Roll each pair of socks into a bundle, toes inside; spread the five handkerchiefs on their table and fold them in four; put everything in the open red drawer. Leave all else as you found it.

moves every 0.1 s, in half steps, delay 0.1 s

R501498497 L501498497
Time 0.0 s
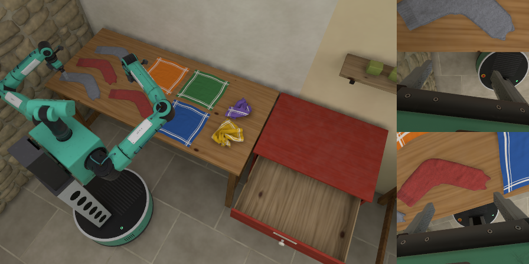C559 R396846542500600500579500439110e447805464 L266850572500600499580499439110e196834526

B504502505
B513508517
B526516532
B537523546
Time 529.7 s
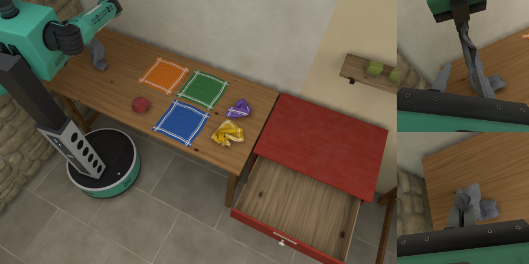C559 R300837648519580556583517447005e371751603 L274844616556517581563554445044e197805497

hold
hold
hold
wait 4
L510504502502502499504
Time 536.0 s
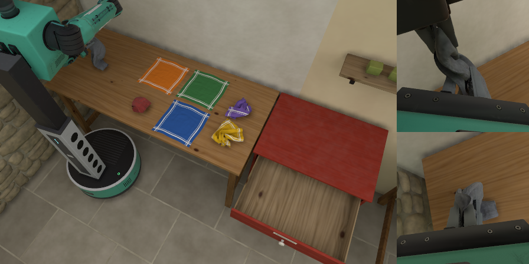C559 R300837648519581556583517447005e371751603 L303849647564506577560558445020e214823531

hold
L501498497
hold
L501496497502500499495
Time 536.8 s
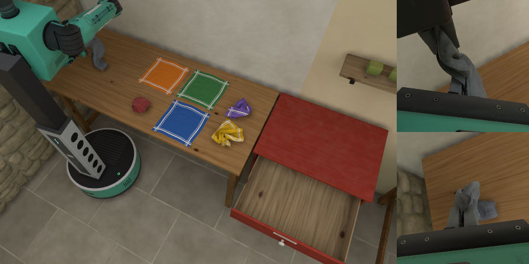C559 R301837648520580556583517447005e371751603 L303849647564506577560558446005e215823531

L501498497500500500490
hold
hold
L502500495
hold
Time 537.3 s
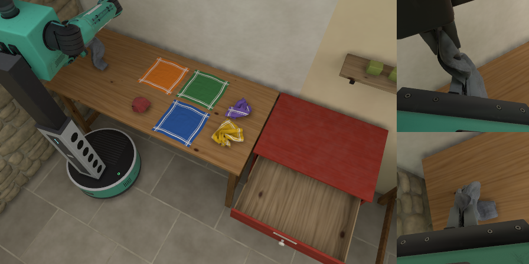C559 R301837648520580556583517447005e371751603 L303849647564506577560558446004e215823531

hold
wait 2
R500496500501500502510
R500496500501500502509
R500498500500500500511
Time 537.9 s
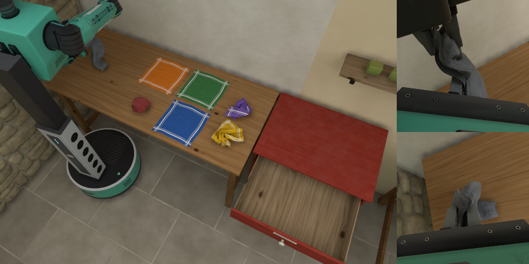C559 R300837648519580556583517447013e371751603 L303849647564506577560558446004e215823531

R501498497
hold
hold
R501500497500500500504
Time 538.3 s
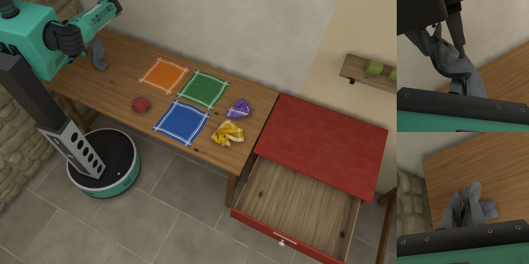C559 R300837648520580556583517447024e371751603 L303849647564506577560558446004e215823531

R505506502497500504500
R510514506491500509500
R514520511487500514500
R515520512485500514500 L502498499
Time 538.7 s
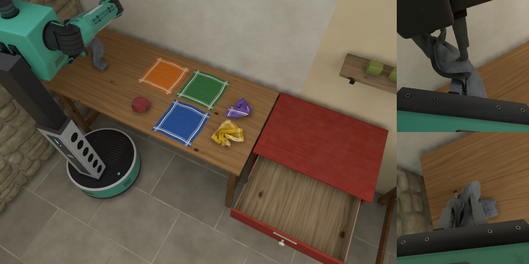C559 R301839649517583553583517447028e373751602 L303849647564506577560558446004e215823531

R514520511485500514500
R512522510487500514500
R512522510487500514500
R513520512485500514500
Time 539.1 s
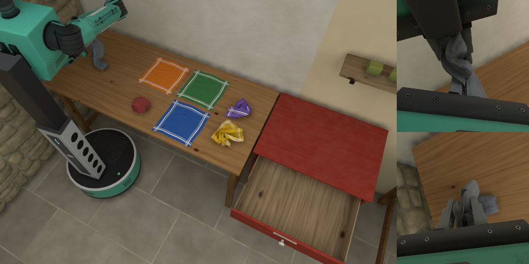C559 R304844652507590543580520444028e378753600 L303849647564506577560558446004e215823531

R509516509483500515500
R503510501480500519500
R501506497477500521500
R499506498475500522500
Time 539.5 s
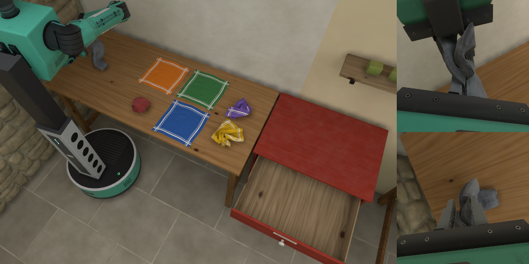C559 R306848654497595531578522442028e382755598 L303849647564506577560558446004e215823531

R497504499476500523500
R497504499478500523500
R499502498485500514500
R500500496495500507500
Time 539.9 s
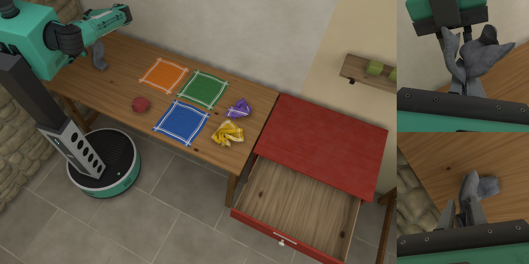C559 R306849655479597512574524437028e385759596 L303849647564506577560558446004e215823531

hold
R499498498500500500500
R499498498
hold
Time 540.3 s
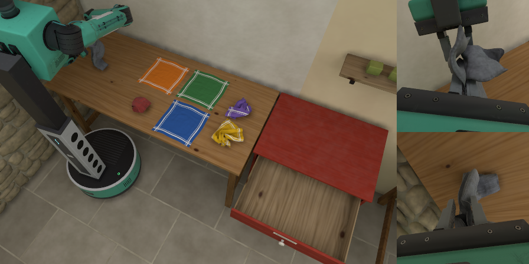C559 R306849654477597511573524437028e385760595 L303849647564506577560558446004e215823531

hold
hold
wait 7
R509494513500500500504
R519490528500500500508
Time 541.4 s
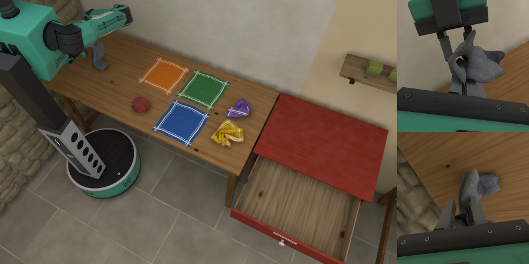C559 R306849655477597511574524437028e385760595 L303849647564506577560558446004e215823531

R523490531
R522490525500500500504
R519488515
R516488505503500501507
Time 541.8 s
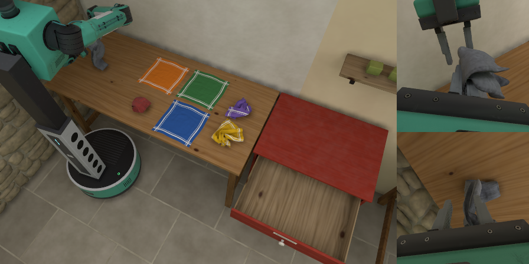C559 R310847661477597511573524437040e385759596 L303849647564506577560558446004e215823531

R517488498508500507500
R522486491512502514508
R531486482514502518500
R538486478516500519507 L501498497501500502500
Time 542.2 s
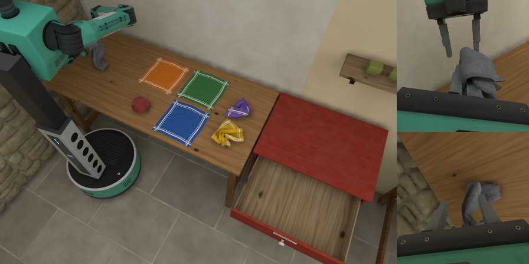C559 R314845661472595516572531438055e392759593 L303849647564506577560558446004e215823531

R542486476516502519500 L501498497508502512500
R542488476514502520508 L501498497518502522500
R536490477514502520500 L499498498523502527500
R530490480516502519500 L499498498524502528500
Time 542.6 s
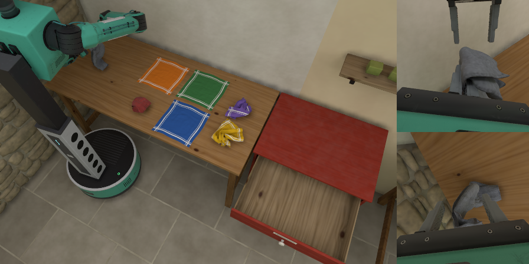C559 R323843657460588527565548442070e407760582 L303849647564506577554567449004e215823531

R522494482517500520500 L499498498524502528500
R515496481519502524504 L499498498524500528500
R508500476520502526500 L497500499523500527500
R505500470522502525500e527526448 L498498496523502527500
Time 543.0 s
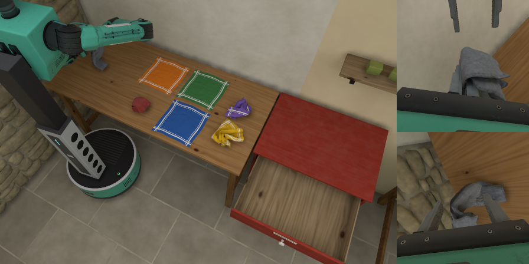C559 R329841652445574540554567449074e417765570 L303849647564507577535586464004e216823530

R502504465522502525500 L498498496524502528500
R496506462519502524504 L497498499524502528500
R492508462519502524500 L499500498523502527500
R489508461521502523500 L499500498522502525500
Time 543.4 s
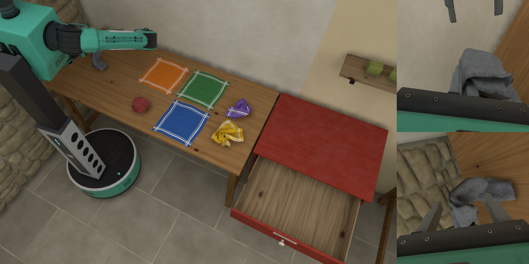C559 R329843645434556550539583460078e422771558 L303849647564507577515597479004e217823529

R486512460520502521500 L497498499522500525500
R485512458520502521500 L497496499522500525500
R491508469514502515500 L499498498522502525500
L497500499522502525500
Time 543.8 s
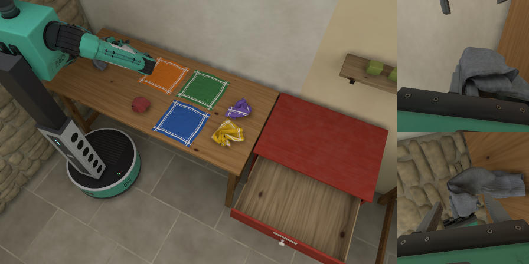C559 R327845638427538557526592471078e417793535 L303849647564506577498600493004e220823528

L498500501523502527500
R496500502501500502500 L498500501524502528500
L499498498523500527500
L498496496523500527500
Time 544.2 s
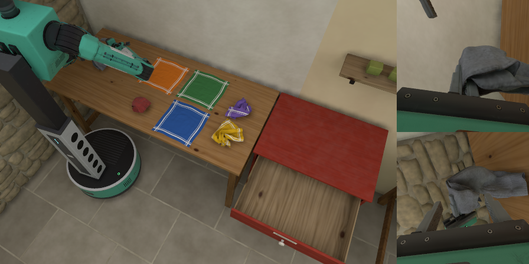C559 R327846636426534558523594473078e414798529 L303849647564506577475596512004e222823527

L498498496524502528500
L497498499524502528500
L497500499523502527500
L497500499523502527500e512498496
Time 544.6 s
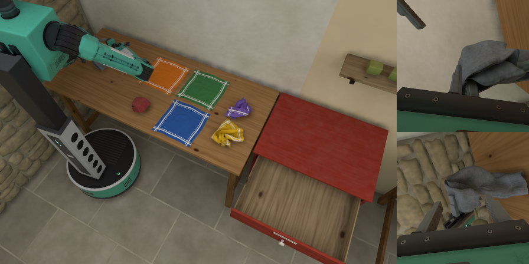C559 R327846636426534558523594474078e414798529 L303849647564506577457585529004e225823525

Re504494507 L497500499524502528500
L499498498524502528500
L499498498523502527500
L499498498524502526500
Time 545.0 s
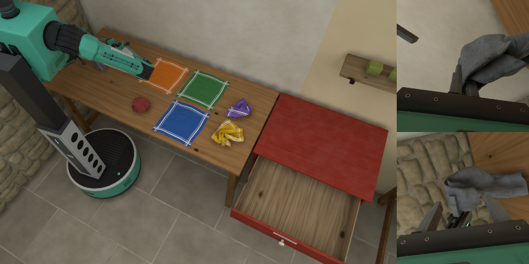C559 R327846636426534559523594474078e414797529 L303849647564507577441568543004e228823524

L496498497519500520500
hold
L497498499501500502500
hold
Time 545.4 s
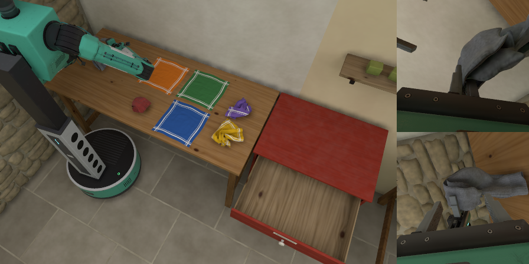C559 R327846636426534558523594474078e414797529 L303849646564506577434556550004e232822522

hold
hold
hold
R496498500 L496498500
hold
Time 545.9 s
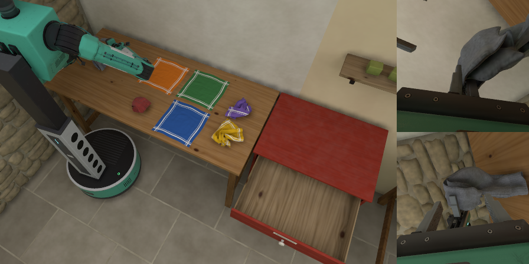C559 R327846636426534558523594474078e414797529 L303849647564506577434556550004e231822522

hold
hold
hold
hold
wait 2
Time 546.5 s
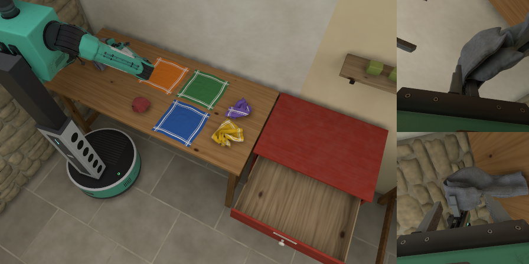C559 R326846636426534558523594474078e414797530 L303849647564506577434557550004e231822523

hold
R490490503495500494500e518468536
R484480508489498488500e538432575
R484474513488498486500e543402602
R486478507489498488497e531412587
